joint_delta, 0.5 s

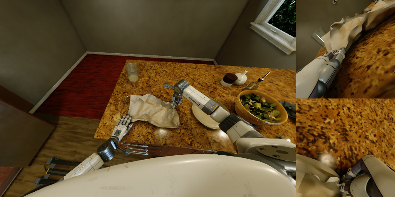R joints 31 38 -41 88 40 -86 64, 519 -267 935, -38 27 -88, 73 -49 -47, 0, tips 14 41 126, 20 50 125, 4 48 126, -12 47 122, -28 49 109. L joints -8 38 -47 111 -32 -30 60, 390 105 886, 35 -15 -93, -84 38 -38, 30, tips 56 -104 74, 27 -144 96, 4 -153 102, -18 -145 97, -40 -123 85. Torso joints 894. Base. Head -9 53. Camera 121 -11 1597, 59 -10 -80, -16 -99 0

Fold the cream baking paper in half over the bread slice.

R499497498491499503498500t502522491i499489495m500494496r500500500l500501500 L478469528448460557530499t500500500i500501501m500500500r500500500l501501501 B500500500 E499500
